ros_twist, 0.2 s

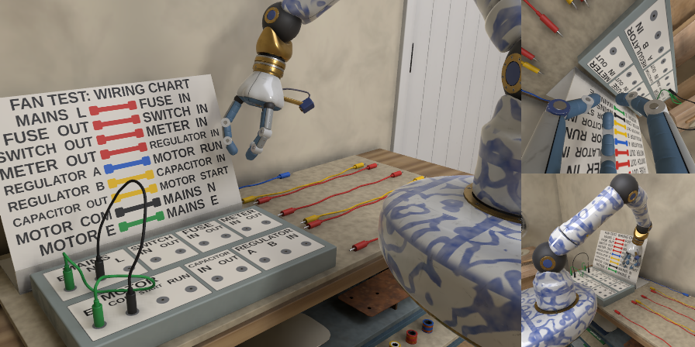R 537 102 178, -6 40 -92, -34 85 39, 27, tips 0 -21 146, 18 10 146, -18 11 147. Base. Camera -195 664 461, 73 -60 -34, -63 -77 0

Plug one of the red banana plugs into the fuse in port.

twist: {linear: {x: 0.003, y: -0.131, z: -0.073}, angular: {x: 0.28, y: 0.43, z: -0.94}}
gripper: {position: 0.027}
thumb: {thumb_x: 0.000, thumb_y: 0.000, thumb_z: 0.000}
index: {index_x: 0.000, index_y: 0.000, index_z: 0.000}
middle: {middle_x: 0.000, middle_y: 0.000, middle_z: 0.000}
cmd_vel: {linear: {x: 0.000, y: 0.000}, angular: {z: 0.00}}
